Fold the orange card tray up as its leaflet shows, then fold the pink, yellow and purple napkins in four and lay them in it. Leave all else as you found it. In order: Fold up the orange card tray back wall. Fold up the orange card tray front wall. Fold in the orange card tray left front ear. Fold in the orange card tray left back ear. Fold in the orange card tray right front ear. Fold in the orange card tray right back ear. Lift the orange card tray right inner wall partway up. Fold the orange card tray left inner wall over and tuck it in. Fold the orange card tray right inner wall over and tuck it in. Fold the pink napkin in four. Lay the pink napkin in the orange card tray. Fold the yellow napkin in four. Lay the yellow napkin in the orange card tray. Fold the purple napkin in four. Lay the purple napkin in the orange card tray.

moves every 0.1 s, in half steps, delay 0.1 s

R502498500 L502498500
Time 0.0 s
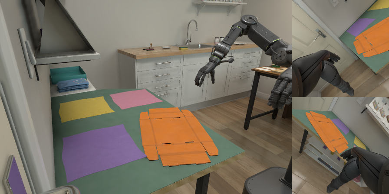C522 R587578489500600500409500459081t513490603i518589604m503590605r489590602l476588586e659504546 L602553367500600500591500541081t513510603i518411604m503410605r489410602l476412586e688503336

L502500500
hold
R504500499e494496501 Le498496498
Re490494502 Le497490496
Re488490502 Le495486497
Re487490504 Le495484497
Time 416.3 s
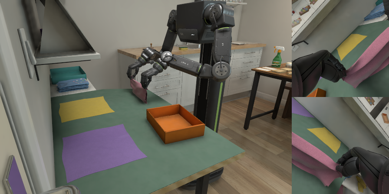C522 R480585543479597491410477462000t514538602i519549607m503548605r489540603l477542592e542563623 L500585496479597491590523537000t513471604i518460605m503460606r490462602l477460592e601560479

R467526483503500493500 L467526485503498493500
R467526485503498493500 L469528483503498493500
R467528485503498491500 L469528485503500493500
R469530487503498491500 L469530485503500491500
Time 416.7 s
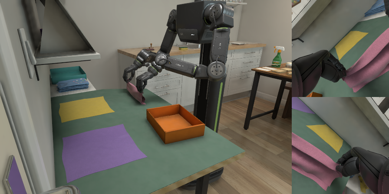C522 R474590540484598493410482461000t514538602i519549607m503548605r489540603l477542592e538563619 L494590493483598493591518538000t513471604i518460605m503460606r490462602l477460592e595560480

R471532487503500491500 L469532487505498491500
R474534488503500493500 L471534487505498491500e464492500
R474534488505500493500 L474534488505498493500
R474536488505498493500 L476536488503498493500
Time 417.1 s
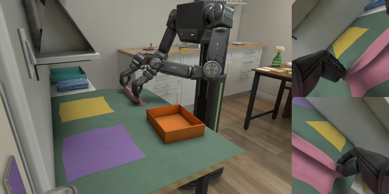C522 R468596538489599495409488460000t514538602i519549607m503548605r489540603l477542592e534562615 L489596491489599495591512539000t513470604i518460605m503461606r490462602l477460592e589559481

R476536488503498491500 L476536490503498493500i497519490
R478536490503498491500 L478536490503498493500
R481530493 L482530491503498493500
R487524494501500496500 L487524494t504470484
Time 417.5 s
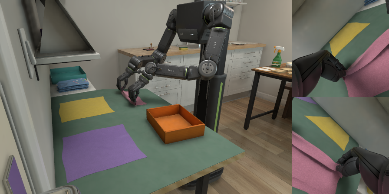C522 R464602535494600497409493459000t514538602i519549607m503548605r489540603l477542592e530561610 L485602489493600497591508540000t513469604i518460605m503462606r490462602l477460592e584558482

R493514497
L498506498
hold
hold
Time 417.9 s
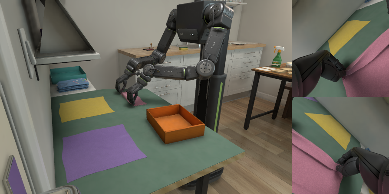C522 R463605535495600497409494459000t514538602i519549607m503548605r489540603l477542592e529560608 L483605489494600497591506541000t513469604i518460605m503462605r490462602l477460592e581558483

hold
R500498500t502521489i498481492m501492496r500502500l500502500 L502500502t503474487i497515492m501506496r500498500l499498501
R502494500500500502500t500504497i499494497m500501499r500506500l498508501 Lt501489495i499501498m500492500r499491501l497491502
Rt499484502i500509499m500511500r500522502l499518501 L504496501t500509500i500484501m500479500r499482501l498479501
R502492502501500504500t499477502i501514499m500513500r500521500l500519500 L504494501t500517501i500479500m499474502r500476501l500478500
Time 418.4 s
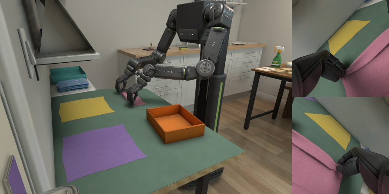C522 R463605535495600498409494459000t513538602i517549606m503549605r489544602l476546592e529560608 L483605489495600497591506541000t513467603i519457605m503459605r489457603l475455593e581558483

R505490503499500504500t499475502i500516499m500514500e495498509 L507490503498500502500t500521502i499480499m501481500r500483500
R507486503499500504500t500487501i500509500m500508500e498498511 L509488505499500504500t500513502i499488500r501491499
R511484504497500507500t500496500m500503500r500503499l501504499 L513484506497500509500t500504500i499496500l501497499
R515480508495500509500 L515480508496500511500
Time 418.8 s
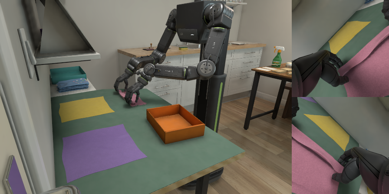C522 R463603535492600497409492459037t513514604i518564605m503563605r489563602l476563592e529560610 L484603489493600497591508541037t513486605i518436605m503437605r489437603l476436593e582558482

R520476509494500511500i500499500 L520476509494500513500t500499500
R522474510494500513500l500501500 L522476510494500513500
R515480508 L515480508
hold
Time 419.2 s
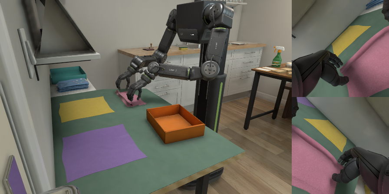C522 R466599536486599494410484460036t513515604i518563605m503563605r489564602l477565592e532561613 L487599490486599494590516540036t513485605i517436605m504436605r490437602l477435592e587559482

R502496502498500502500
hold
hold
hold
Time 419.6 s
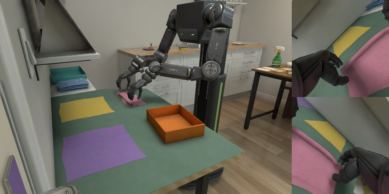C522 R466598537484599493410483460035t513515604i518563605m503563605r489564602l477565592e533562614 L487599490485599493590517540036t513485605i517436605m504436605r490437602l477435592e588559482

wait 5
R502498488504500489500 L494498513503500491500
R502498475509500480500 L486500525507500481500
R495510472514500473500 L481508521512500474500
R486522480514500473500 L481518509512500474500
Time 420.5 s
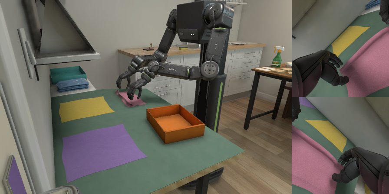C522 R467598535489599495409488459035t513515604i518563605m503563605r489564602l477565592e532561612 L486599492489599495591512541036t513485605i517436605m504436605r490437602l477435592e585559483

R486526488509500480500 L486522498509500482500
R487522492504500489500 L487520496505500491500
R489518494e482490487 L489516496503500495500
R489514496502500498500e478488492 L489514496
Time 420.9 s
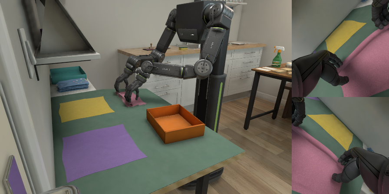C522 R465603532502600501409502459035t513515604i518563605m503563605r489564602l477565592e527559605 L484603493502600500591498541036t513485605i517436605m504436605r490437602l477435592e578557485

R489512496e477488496 L489512494
R489510496e479488495 L489512494
R489508496 L489508494
R491506497 L491506495
